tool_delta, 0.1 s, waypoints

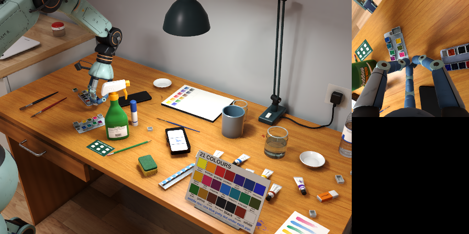R -321 802 1322, -26 90 -35, 21 41 89, 8, tips 0 -9 144, 14 5 147, -12 4 146. Base. Camera 1615, -1 56 83, 100 1 0

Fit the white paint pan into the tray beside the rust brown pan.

R522524498508493456492t500500500i492499497m507499497 B500499500
